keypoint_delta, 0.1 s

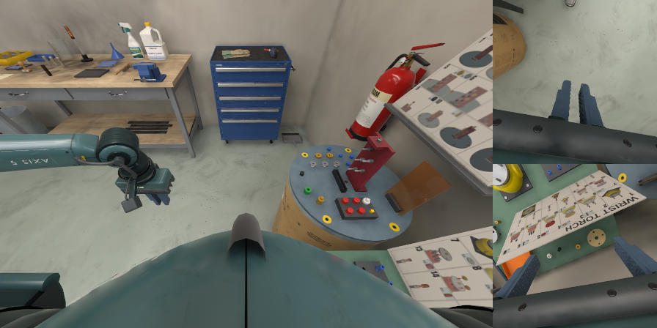R 667 250 -23, -13 99 4, 20 -2 98, 110. L -244 426 235, 0 100 0, -100 0 -1, 14. Base. Head 0 49. Camera 647, 0 75 66, 100 0 0

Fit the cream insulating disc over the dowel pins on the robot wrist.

R539497479488500504508500499 L500500500500500500500500500 B500500500 E500500
